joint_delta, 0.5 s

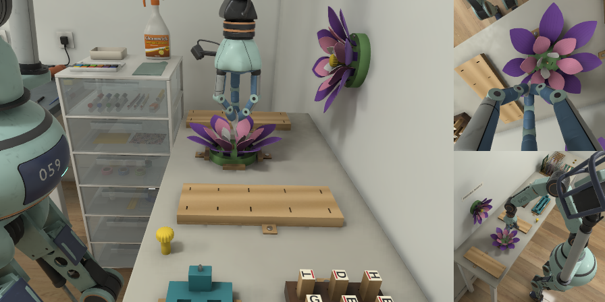R joints -16 24 113 -4 36 -22, 420 124 129, 1 -1 -100, 74 67 0, 1, tips 0 -10 147, 6 3 147, -7 4 147. Torso joints 290. Base. Camera 481 -534 365, -10 89 -44, 99 13 3

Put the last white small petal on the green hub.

R430558465488480468499t500503499i496497497m502499499
